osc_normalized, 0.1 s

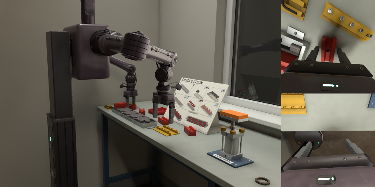R 283 -369 138, -1 0 -100, 7 -100 0, 110. L 501 392 26, -1 0 -100, 93 36 -1, 60. Base. Camera -405 -1378 471, 48 86 -17, 87 -49 0

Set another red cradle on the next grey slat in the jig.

[0.000, 0.000, 0.000, 0.000, 0.000, 0.000, -1.00, 0.000, 0.000, 0.000, 0.000, 0.000, 0.000, 0.63, 0.000, 0.000, 0.000]
